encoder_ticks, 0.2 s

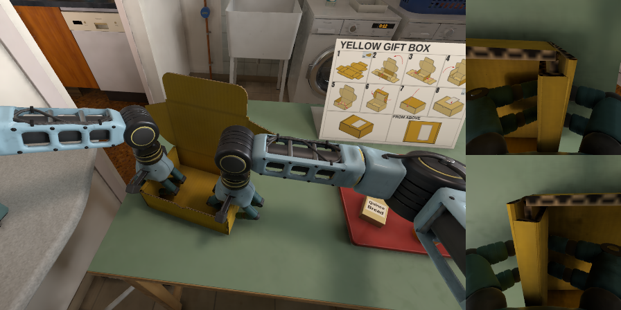R joints 75 17 -86 101 76 -92 11, 398 9 -1, 0 0 -100, 31 95 0, 10, tips 19 -16 107, 19 11 106, -19 11 106, -19 -15 107. L joints 108 47 -123 107 96 -68 -51, 458 206 -4, 0 0 -100, 27 96 0, 4, tips 19 11 107, 19 -9 106, -19 -10 106, -19 10 106. Torso joints 593. Base. Head 2 47. Camera 133 4 492, 68 3 -73, 4 -100 0
2902,2245,1073,3202,2909,997,2173,10,19,-16,107,19,11,106,-19,11,106,-19,-15,107,3277,2580,646,3260,3146,1278,1469,4,19,11,107,19,-9,106,-19,-10,106,-19,10,106,593,0,0,2048,2073,2583

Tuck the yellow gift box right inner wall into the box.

2889,2251,1063,3200,2896,1011,2167,7,19,-15,107,19,8,106,-19,9,106,-19,-13,106,3271,2579,645,3254,3144,1282,1465,0,19,12,108,19,-6,104,-19,-5,103,-19,5,102,593,0,0,2048,2073,2583
